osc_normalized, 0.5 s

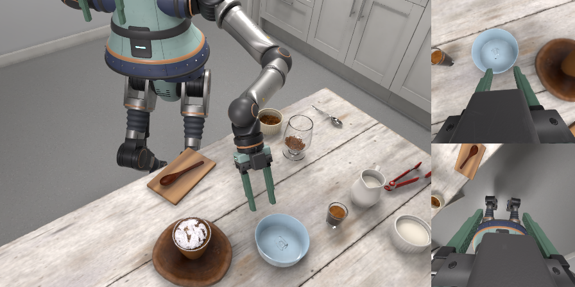R 347 15 416, 0 0 -100, 0 -100 0, 80. L 607 458 104, 46 31 -83, 53 -84 -2, 42. Camera 1083 438 787, -68 -14 -72, -19 98 -1

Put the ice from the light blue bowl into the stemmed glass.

[0.000, 0.000, 0.000, 0.000, 0.000, 0.000, -1.00, 0.173, 0.219, 0.037, 0.066, -0.121, 0.343, -0.04]
